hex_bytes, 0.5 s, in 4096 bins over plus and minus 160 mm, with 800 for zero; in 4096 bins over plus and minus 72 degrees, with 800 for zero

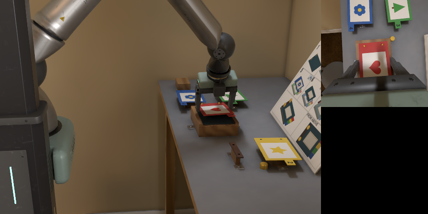R 166 465 1244, 0 92 38, 99 -4 10, 91. Base. Camera 535, 0 35 94, 100 0 0

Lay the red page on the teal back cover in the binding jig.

7D07FC87D80D8048063A3800800800
